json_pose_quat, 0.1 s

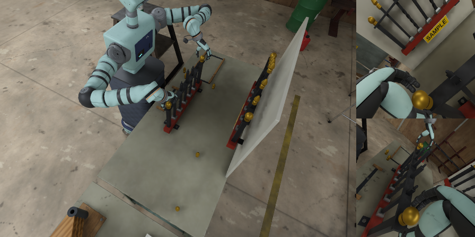R 447 -305 258, -1 0 -100, 34 94 0, 45, tips 12 11 105, 20 68 106, 5 69 105. L 446 116 259, 0 0 -100, -100 -8 0, 46, tips 13 -10 104, 20 -68 105, 5 -68 105. Base. Camera 744 -801 1015, -23 49 -84, 88 48 4
{"right": {"position": [0.447, -0.305, 0.258], "rotation": [0.004, -0.174, -0.985, 0.001], "gripper": 0.045, "thumb": [0.012, 0.011, 0.105], "index": [0.020, 0.068, 0.106], "middle": [0.005, 0.069, 0.105]}, "left": {"position": [0.446, 0.116, 0.259], "rotation": [0.000, -0.736, 0.677, 0.001], "gripper": 0.046, "thumb": [0.013, -0.010, 0.104], "index": [0.020, -0.068, 0.105], "middle": [0.005, -0.068, 0.105]}, "base": [0.000, 0.000, 0.000]}

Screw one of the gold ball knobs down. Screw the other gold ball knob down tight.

{"right": {"position": [0.448, -0.303, 0.258], "gripper": 0.046, "thumb": [0.012, 0.010, 0.105]}, "left": {"position": [0.445, 0.117, 0.258], "index": [0.020, -0.069, 0.105]}}
